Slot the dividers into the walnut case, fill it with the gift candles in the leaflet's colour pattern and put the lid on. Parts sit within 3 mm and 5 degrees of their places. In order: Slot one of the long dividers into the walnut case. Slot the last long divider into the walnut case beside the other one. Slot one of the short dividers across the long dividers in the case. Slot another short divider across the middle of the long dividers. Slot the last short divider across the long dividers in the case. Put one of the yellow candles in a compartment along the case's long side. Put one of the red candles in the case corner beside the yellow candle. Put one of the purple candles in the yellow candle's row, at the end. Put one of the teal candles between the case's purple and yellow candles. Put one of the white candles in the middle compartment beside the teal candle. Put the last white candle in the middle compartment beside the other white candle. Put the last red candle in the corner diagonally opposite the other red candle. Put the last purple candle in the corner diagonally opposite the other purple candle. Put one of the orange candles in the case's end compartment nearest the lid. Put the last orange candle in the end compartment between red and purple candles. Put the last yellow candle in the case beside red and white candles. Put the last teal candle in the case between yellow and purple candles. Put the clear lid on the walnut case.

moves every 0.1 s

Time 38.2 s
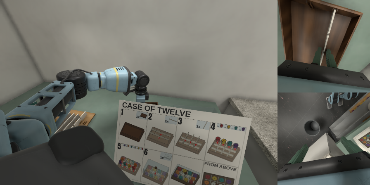C535 R597588221500600500425500567110e619546149 L502627382499600499500501600017e436559345 E542535

hold
hold
hold
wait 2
L500487500
L500471500
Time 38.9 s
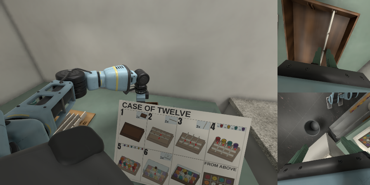C535 R597588221500600500425500567110e618546149 L502623382499600499500501600017e436558345 E542535

L498454499e493480500
L492448496500499500500e488478499
L473460488500489500500e470484495
L454481480499479500500e451493488
L441495476499474500500
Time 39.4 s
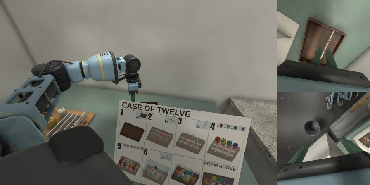C535 R597588221500600500425500567110e618546149 L489604376500600500479501598017e423550343 E542535

L439499474499473500500
L439502473499473501500
L439501473499473501500
L438501473499473500500
L438501473499473500500
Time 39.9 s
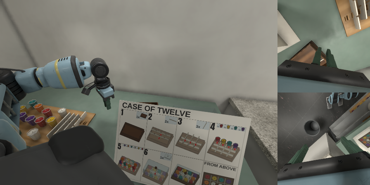C535 R597588221500600500425500567110e619546149 L455604362501600500435501576017e391550326 E542535

L439501474500474500500e453501450
L439501474500474500500e459502446
L439501474499473500500e464503443
L441501474499474500500e471502443
L448501477499477501500e477502447
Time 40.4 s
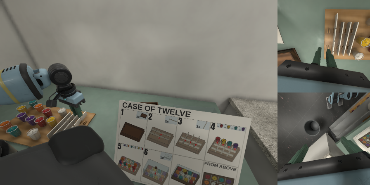C535 R597588221500600500425500567110e619546149 L423604348501600500407501536017e370551296 E542535

L457501482500481501500e484501455
L472504489500488500500
L485508494499494500500
L494510498
L499508500500499501500
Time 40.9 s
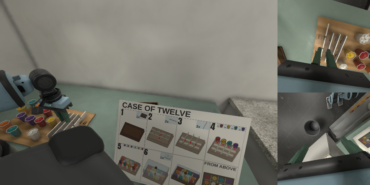C535 R597588221500600500425500567110e619546149 L412607343501600500402501521017e365551282 E542535

L500506500
L500503500
L500501500
hold
hold
L502502511
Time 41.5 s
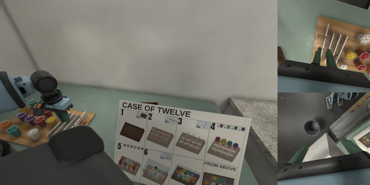C535 R597588221500600500425500567110e619546149 L412609344500600500402500520017e366551282 E542535

L504506520
L503517517
L501526507e502504507
L500529501e502505505
L500528500e502503505
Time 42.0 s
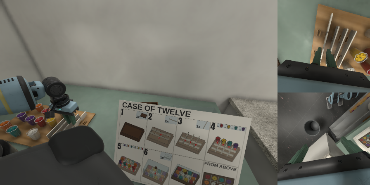C535 R597588221500600500425500567110e619546149 L413620349500600500402500520017e367551289 E542535

L500522500
L500515500
L500509500
L500505500
hold
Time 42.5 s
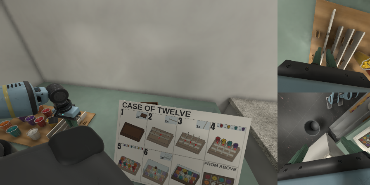C535 R597588221500600500425500567110e618546149 L413626349500600500402500521017e368551290 E542535

hold
hold
L500500500500500499483
hold
hold
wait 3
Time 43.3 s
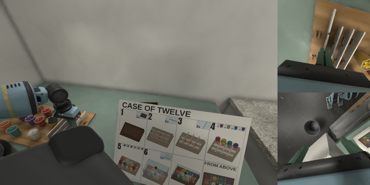C535 R597588221500600500425500567110e618546149 L413626349501600500402501521003e368552290 E542535

L500487500
L500473500
L503459500e499500496
L509453501500502501500e502501504
L526464505500511501500e508500521
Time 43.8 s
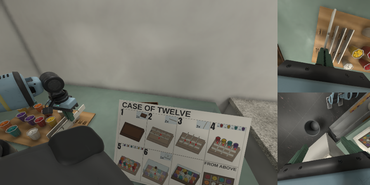C535 R597588221500600500425500567110e618546149 L414613350501600501402501521003e367551289 E542535

L545481509499522500500e515499538
L557494512499527500500e522499548
Re500499499 L560499513500527500500
L561500512501527500500
L561499512501527500500
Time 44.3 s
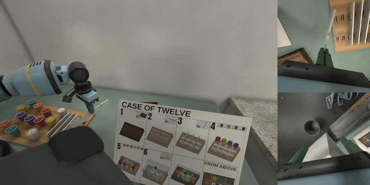C535 R597588221501600501425500567110e618545149 L444605356500600500422500563003e380550313 E542535

L561500512500527500500
L561499513500527499500
L561500513500526499500e547498538
L560500513501526500500e551496534
L560499513501527500500
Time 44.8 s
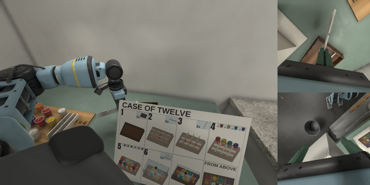C535 R597588221501600500425500567110e619545149 L477605363500600500462500593003e405550336 E542535

L558501512500526500500
L550501510500522499500
L540501508501517499500
L524504505501511500500
L511507502501505500500
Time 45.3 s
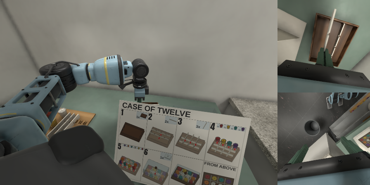C535 R597589221500600500425500567110e618546149 L501607368499600500499500600003e428551345 E542535

L503509501
L501508501
L500506500
L500503500
hold
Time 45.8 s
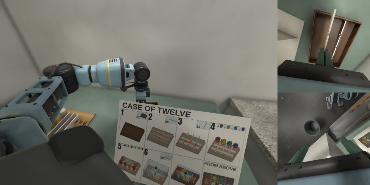C535 R597589221500600500425500567110e619546149 L502610368499600500500500600003e429552345 E542535

hold
hold
hold
L501509500e502499501
L502518500
L502520500
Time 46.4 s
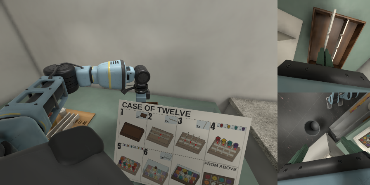C535 R597588221500600500425500567110e618545149 L502614368499600500500500600003e429552345 E542535

L501517501500501499500
L500516500
L499514500
L499514500
L500516500
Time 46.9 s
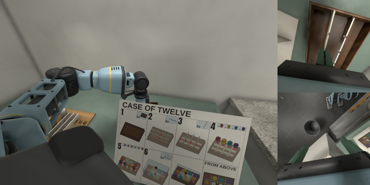C535 R597588221500600500425500567110e619545149 L503621368502600500501500600003e429555345 E542535

L501515500
L501514500
L501515500
L501516500
hold
hold
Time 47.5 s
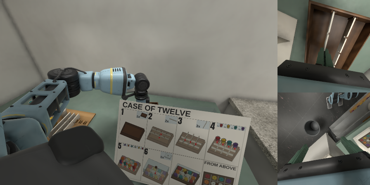C535 R597588221500600500425500567110e619546150 L503623369500600501500499600003e431556345 E542535

L500502500
L500490500
L500480500
L500473499
L500476499e499488500
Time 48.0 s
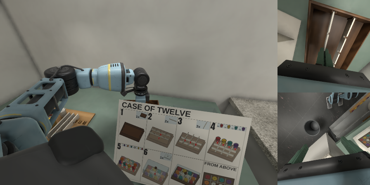C535 R597588221500600500425500567110e618545149 L502616368500600500500500600003e429554345 E542535

L500479500
L501484501
L500490500
L500494500
L500496500
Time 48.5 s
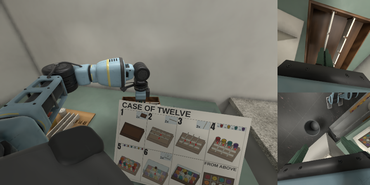C535 R597588221500600500425500567110e618545149 L502610368500600500500500600003e429551345 E542535

hold
hold
hold
L500506499
L500513499
L500517500
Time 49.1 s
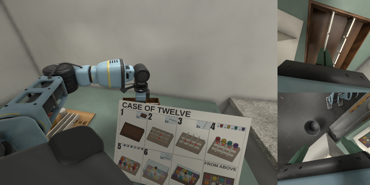C535 R597588221500600500425500567110e618545149 L502613368500600500501500600003e429552345 E542535

L500516500
L500514500
L500512500501500500500
L500509500
L500506500
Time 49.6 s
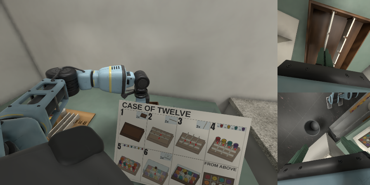C535 R597588221500600500425500567110e618545149 L502621368500600500501500600003e430555344 E542535

L500505500
L500504500
L499503500
hold
L500500500
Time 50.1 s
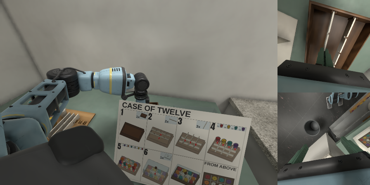C535 R597588221500600500425500567110e618545149 L502623368500600501501499600003e430556344 E542535

hold
hold
L500501500499500500527
hold
L500501500500500500500
L500500500
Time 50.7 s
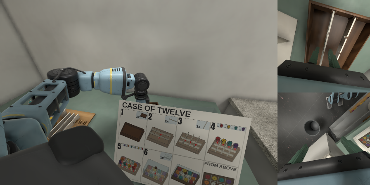C535 R597588221500600500425500567110e618545149 L502623368500600500501500600030e430556345 E542535

hold
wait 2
L509493500
L519486500
L525484499
L525486499e525492504
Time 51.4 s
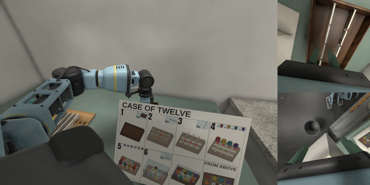C535 R597588221500600500425500567110e618545149 L509619368500600500501500600030e436555346 E542535

L525488500
L524489500
L521492500
L516493500
L510495500
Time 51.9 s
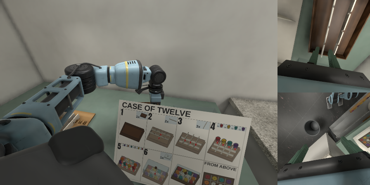C535 R597588221500600500425500567110e618545149 L521613368500600500501500600030e447553347 E542535

L506498500
hold
hold
hold
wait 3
L499500501
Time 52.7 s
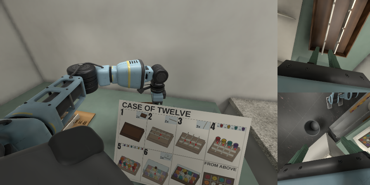C535 R597588221500600500425500567110e618545149 L522613368500600500501500600030e448552347 E542535

hold
hold
hold
L502509499500500500487
L503518499
L502519500
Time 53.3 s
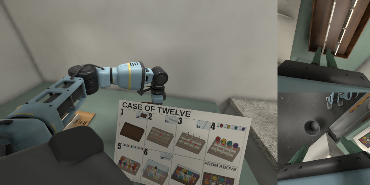C535 R597588221500600500425500567110e618545149 L523617368500600500501500600017e449554346 E542535

L501513500
L500508499
L500504500
hold
L501501500
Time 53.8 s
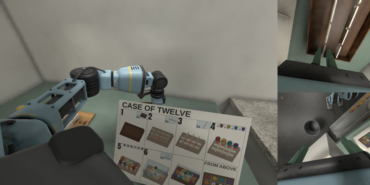C535 R597588221500600500425500567110e618545149 L523621368500600500501500600017e449556346 E542535

hold
L500500500
L500500500500500500483
hold
L500500500
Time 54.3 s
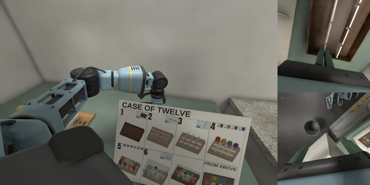C535 R597588221500600500425500567110e618545149 L523621368500600500501500600003e450556346 E542535

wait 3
L500501500
L500503501
L500506501
L500508501
L500510501
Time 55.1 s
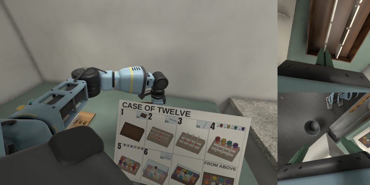C535 R597588221500600500425500567110e618545149 L523622368499600500500500600003e450557347 E542535

L500510500
L500510500499501499500
L500511500
L500511501
L500510501
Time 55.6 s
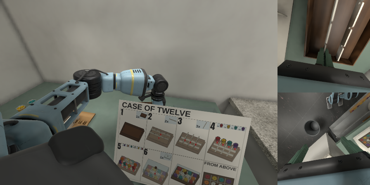C535 R597588221500600500425500567110e618545149 L523625368498600499501501600003e451558346 E542535

L500507501
hold
hold
hold
L500501500500500499514
L500500500500500500500
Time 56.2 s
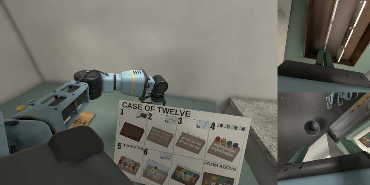C535 R597588221500600500425500567110e618545149 L523627368498600499501501600004e452559346 E542535

hold
L500499500
hold
hold
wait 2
L500488500e500491501
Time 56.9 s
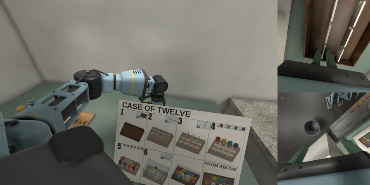C535 R597588221500600500425500567110e618545149 L523626368498600499501501600017e451559346 E542535

L500474500
L499457500
L493451499500499501500
L475460496500492501500
L454478493499484500500
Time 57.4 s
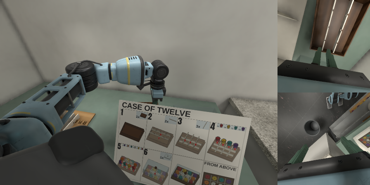C535 R597588221500600500425500567110e618545149 L519606368498600500496500600017e445550347 E542535

L441491491499480500500e441495494
L437498490500479500500e439496489
L437501489500479500500
L438501490499479500500
L438501490499479500500
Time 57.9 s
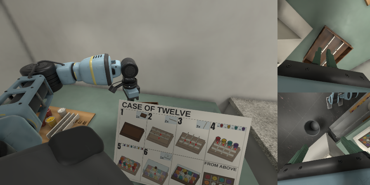C535 R597588221500600500425500567110e618545149 L486604362499600499459500591017e413549339 E542535

L437501490500479500500
L437501490500479500500
L438501490499479501500
L439501490499479501500
L439500491500479500500
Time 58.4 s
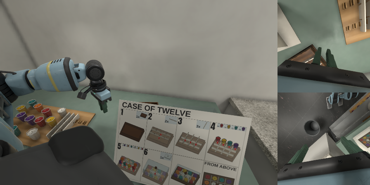C535 R597588221500600500425500567110e618545149 L452604357500600499427500568017e385550319 E542535

L438500491500479500500e463502452
L438500490500479500500e468504450
L439501490500479500500e473504450
L441501491500480500500e480502455
L449500493500483500500e486501463
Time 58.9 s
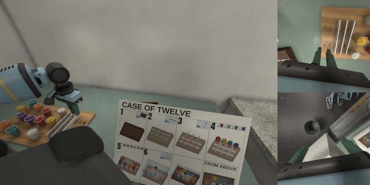C535 R597588221500600500425500567110e618545149 L419604351501600500406501535017e369551293 E542535

R500500500 L459501494500486501500e491501472
L474505496500491501500
L487507498500496500500
L495509500
L499509500
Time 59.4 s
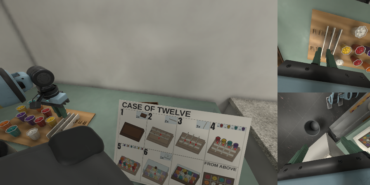C535 R597588221500600500425500567110e618545149 L406607349501600500402501521017e366552283 E542535

L500506500
L500503500
hold
hold
hold
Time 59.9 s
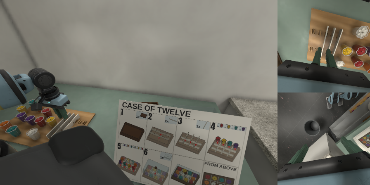C535 R597588221500600500425500567110e618545149 L406608349500600500402500521017e366552283 E542535

L501508501
L501517503500499500500
L500523503
L500525502e501503504
L500524501e501506503
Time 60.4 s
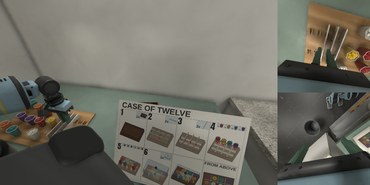C535 R597588221500600500425500567110e618545149 L406618350500600499402500520017e366552285 E542535

L501521501
L500516500
L500511500
L500507500
L500503500
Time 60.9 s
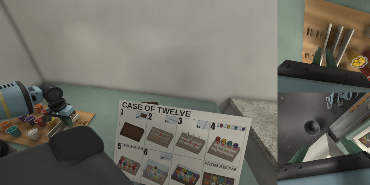C535 R597588221500600500425500567110e618545149 L406626351500600500402500520017e367553287 E542535

L500501500
hold
hold
L500500500500500500483
hold
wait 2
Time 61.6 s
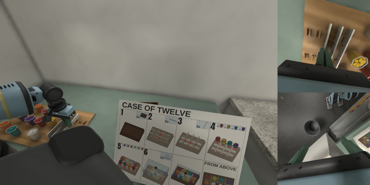C535 R597588221500600500425500567110e618545149 L406626351500600500402500520003e367553287 E542535

hold
hold
L500487500
L500472500
L505457501e499499497
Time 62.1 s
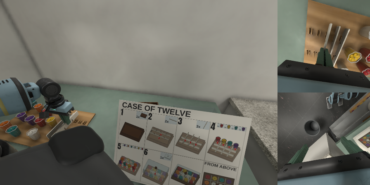C535 R597588221500600500425500567110e618545149 L406618351500600500402500520003e367552286 E542535

L513451503e501499505
L532465507500498501500e507498523
L552484511500497501500e515498541
L563496514500497501500e522498551
L564499514500497500500e526499551
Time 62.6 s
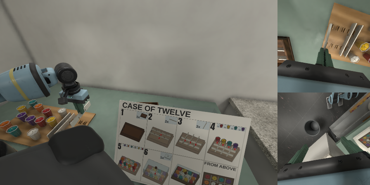C535 R597589221500600500425500567110e619546149 L430606356499600500401499516003e372552301 E542535

L563500513500497499500
L563500513500497499500
L564499514500497500500
L564500514500497500500
L563500513500496500500
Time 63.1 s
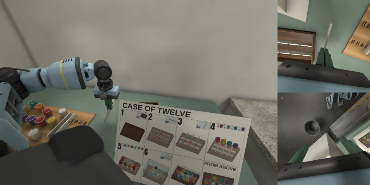C535 R597589221500600500425500567110e618546149 L465606364499600500401499510003e393550327 E542535

L563499513501496500500
L563499513501497500500
L563500514501497499500
L563500514501497499500
L562500514501497500500e560497517
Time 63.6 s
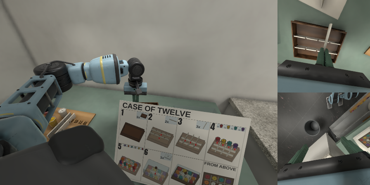C535 R597589221500600500425500567110e619545149 L499606371499600500400499504003e424550343 E542535

L554500512501498500500
L544500510501498500500
L529502507
L515507504500499499500
L505509502
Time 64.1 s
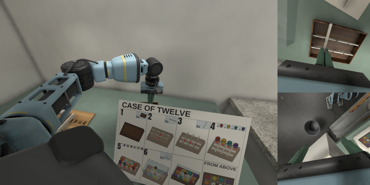C535 R597588221500600500425500567110e618545149 L516608375499600500400499500003e444549347 E542535

L501509501
L500506500
L500503500
hold
hold
L499508501
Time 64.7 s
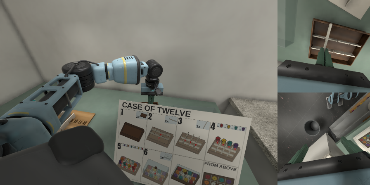C535 R597588221500600500425500567110e618545149 L517610375500600501400500501003e445551347 E542535

L500515502
L500518501
L500516501501499500500
L500515501
L500512500
